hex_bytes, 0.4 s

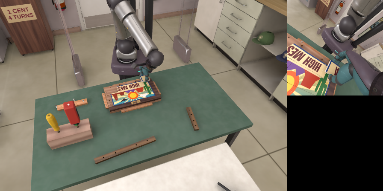R 5 763 874, 0 100 0, -32 0 95, 43, tips 16 18 124, 24 77 125, 6 76 125, -10 43 56, -22 42 51. Base. Camera 1675, 0 73 69, 100 0 0

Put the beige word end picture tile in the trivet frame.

8077FF800800800800B3080080080080080080080080080080080080080080080095E287804
